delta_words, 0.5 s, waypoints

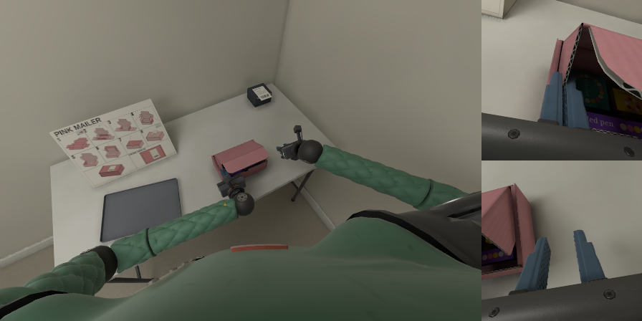R 192 740 533, -30 72 62, 90 0 44, 28. L -81 784 428, -43 32 84, 89 -2 46, 2. Base. Camera 880, 0 85 53, 100 0 0

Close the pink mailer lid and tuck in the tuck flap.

R left 27 up 9 away 48 tipnear 20 tipright 10 L down 1 tipaway 0 close 2 B500500500
